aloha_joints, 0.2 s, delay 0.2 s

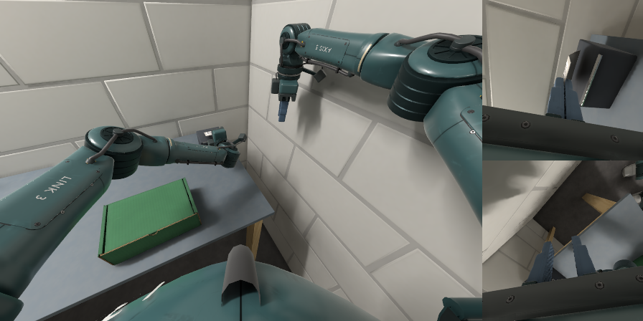R joints 109 10 -111 42 -66 91 -54, 623 -139 257, 3 -2 -100, -99 13 -4, 28. L joints 84 7 -120 64 11 -75 29, 707 115 128, 92 36 -16, -15 -6 -99, 0. Torso joints 375. Base. Head 0 42. Camera 113 0 510, 74 0 -67, 0 -100 0
[1.473, 0.115, -2.096, 1.124, 0.197, -1.317, 0.502, 0.00, 1.900, 0.172, -1.946, 0.724, -1.154, 1.592, -0.939, 0.25, 0.375, 0.000, 0.000, 0.000, -0.001, 0.735]

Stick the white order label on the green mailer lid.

[1.590, 0.188, -2.101, 1.473, 0.146, -1.351, 0.498, 0.00, 1.901, 0.171, -1.945, 0.722, -1.153, 1.594, -0.940, 0.25, 0.374, 0.000, 0.000, 0.000, -0.001, 0.734]
